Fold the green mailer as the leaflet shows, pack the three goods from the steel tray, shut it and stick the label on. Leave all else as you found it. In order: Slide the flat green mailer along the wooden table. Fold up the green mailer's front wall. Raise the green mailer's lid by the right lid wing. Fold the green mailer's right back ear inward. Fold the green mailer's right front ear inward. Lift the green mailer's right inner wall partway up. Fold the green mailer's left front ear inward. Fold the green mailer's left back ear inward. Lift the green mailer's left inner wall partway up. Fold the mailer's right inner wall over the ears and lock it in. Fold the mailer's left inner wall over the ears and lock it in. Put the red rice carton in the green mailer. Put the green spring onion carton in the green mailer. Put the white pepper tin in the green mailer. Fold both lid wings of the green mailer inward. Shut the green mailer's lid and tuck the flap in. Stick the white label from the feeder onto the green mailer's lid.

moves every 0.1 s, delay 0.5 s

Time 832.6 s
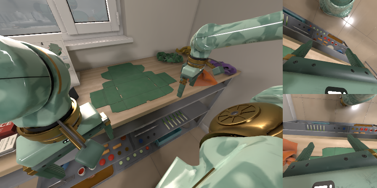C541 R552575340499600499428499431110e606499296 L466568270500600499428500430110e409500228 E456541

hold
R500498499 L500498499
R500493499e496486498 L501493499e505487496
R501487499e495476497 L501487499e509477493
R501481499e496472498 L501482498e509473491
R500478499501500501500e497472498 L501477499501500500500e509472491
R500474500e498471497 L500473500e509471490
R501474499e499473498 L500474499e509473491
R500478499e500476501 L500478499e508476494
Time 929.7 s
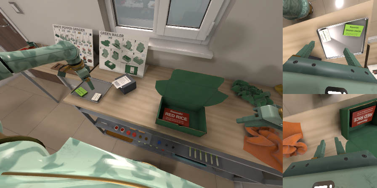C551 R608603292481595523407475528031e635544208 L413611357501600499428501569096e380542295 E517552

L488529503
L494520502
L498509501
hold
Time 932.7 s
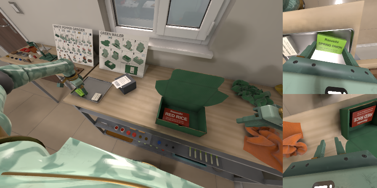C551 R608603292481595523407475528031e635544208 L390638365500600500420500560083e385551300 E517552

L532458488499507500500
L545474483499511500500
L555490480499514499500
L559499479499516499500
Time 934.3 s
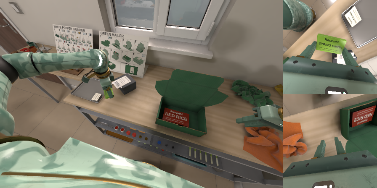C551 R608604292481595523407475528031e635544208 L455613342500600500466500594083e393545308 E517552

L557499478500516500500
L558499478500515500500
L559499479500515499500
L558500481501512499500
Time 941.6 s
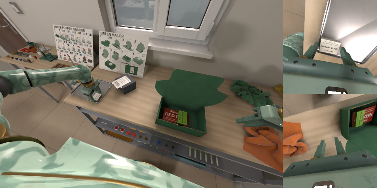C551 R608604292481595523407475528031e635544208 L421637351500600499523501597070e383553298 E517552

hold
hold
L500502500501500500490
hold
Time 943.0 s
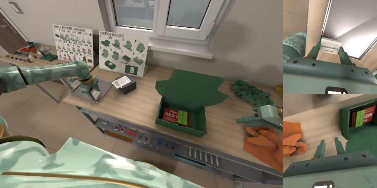C551 R608604292481595523407475528031e635544208 L421629351500600500523500597059e381550296 E517552

L559499479500502499500
L558499480
L558499480500501499500
L559499479499502500500
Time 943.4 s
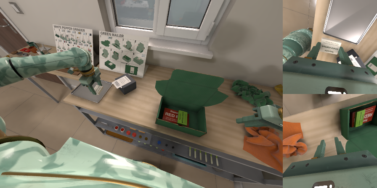C551 R608604292481595523407475528031e635544208 L434613346500600500524500597059e382545298 E517552

L558499479
L559499480500502499500
L559499480
L559499481500501499500
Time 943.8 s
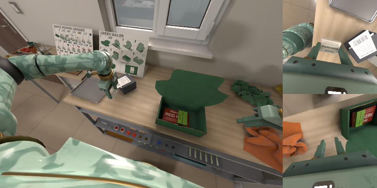C551 R608603292481595523407475528031e635544208 L460612338500600500526500596059e395548310 E517552

L559499483
L559500486500501499500
L560501487
L560502488
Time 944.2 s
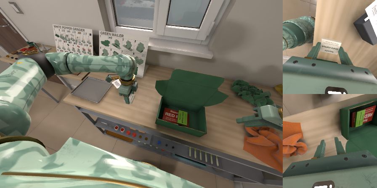C551 R608603292481595523407475528031e635544208 L486612329499600499529501596059e415549320 E517552

L558503489
L548512492
L535523494
L518531497
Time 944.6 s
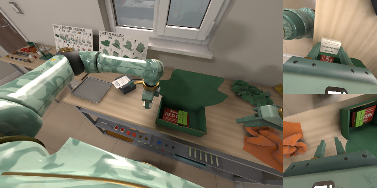C551 R608603292481595523407475528031e635544208 L512612322499600499530501595059e440550325 E517552

L505535500
L499529501
L498520501
L498513501
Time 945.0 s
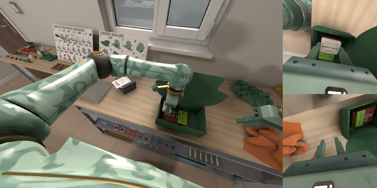C551 R608603292481595523407475528031e635544208 L536615318499600499530501595059e465552321 E517552

L499510500
L499506500
hold
hold
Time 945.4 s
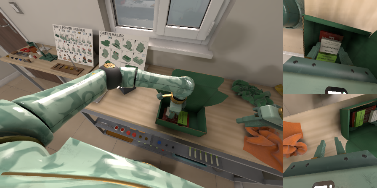C551 R608603292481595523407475528031e635544208 L541628317500600500530500595059e470560317 E517552

L499501500500500500511
hold
L500500500
hold
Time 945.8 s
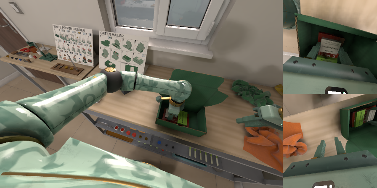C551 R608603292481595523407475528031e635544208 L541633317500600500530500595059e470563316 E517552

R500499500501498500500 L500494500
R501498501503495500500 L500486500
R501496502505491500500 L499474500
R502494503507487500500 L499461499
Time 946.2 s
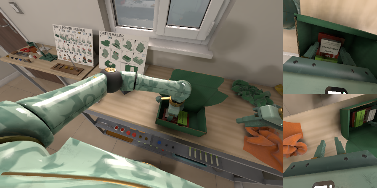C551 R608603292481595523407475528031e635544208 L541633317500600500530500595070e470563316 E517552

R503493504509483501500 L491455499499500498495
R504492505511480501500 L478457500498500494500
R503491505512478500500 L464464502496500489493
R502490505513477500500 L454472503495500486500
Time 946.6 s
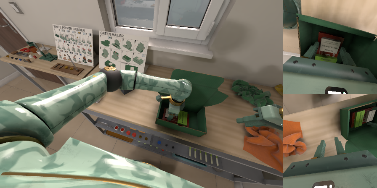C551 R608603292480595525407474524031e635544207 L541630317500600500530500595070e470562317 E517552

R502490505513477501500 L450477505494500485493
R504491505512477501500 L449479508494500485500
R504491505512477500500 L451481516494500485495
R503491504513477500500 L456484526495500485500
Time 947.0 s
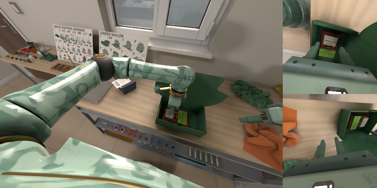C551 R610601294472591531404471497031e635543205 L536613317505600499530499595065e462552322 E517552

R503491504513477500500 L460487535496501485496
R504491504513477501500 L462489541496501486500
R504492503512477501500 L463490543496500487495
R503492503512477500500 L464490543497500487500
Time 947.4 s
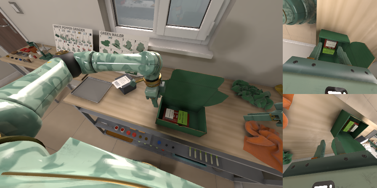C551 R611597296459584535412474459031e635542204 L516601319527596492530500595051e429552324 E517552

R503492503512478500500 L465490542497500486497
R503492502510481501500 L467490539497500487500
R502494502508485501500 L473492532498500490500
R501496501506490500500 L481494523499500493500
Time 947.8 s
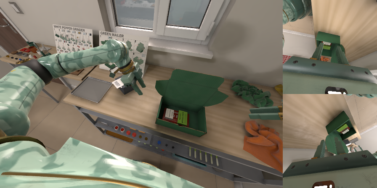C551 R613593298446577534433485428031e635544207 L498595333548587485531499595042e405554315 E517552

R501498500504494500500 L489497513499500496500
L496498505
L499499501500499500497
L500500499500499500497
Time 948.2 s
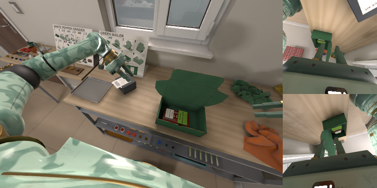C551 R614589299435571527460498409031e635547213 L483591351564574481531498595034e398555310 E517552

L500500499500500500500
hold
hold
hold
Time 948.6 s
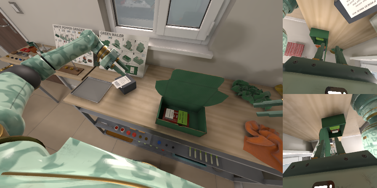C551 R615588300432569525470504405031e635549215 L477589358569569480531497595034e398556310 E517552

B499498500
B494492500
B488483500
B484475500
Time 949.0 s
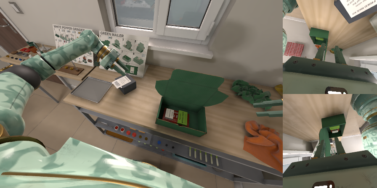C551 R615588300432569525469504405031e635549215 L477589358569569480530497595031e398556310 E517552

R502499497 B480470499
B477467499
B477466500
B479469500
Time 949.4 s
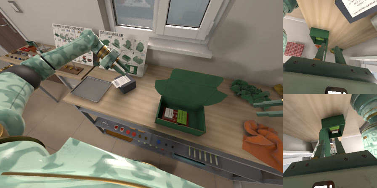C552 R615588299432569524469504405031e635548215 L478589358570569480530497595031e398556310 E517552

B482473500
B486480500
B492488500
hold
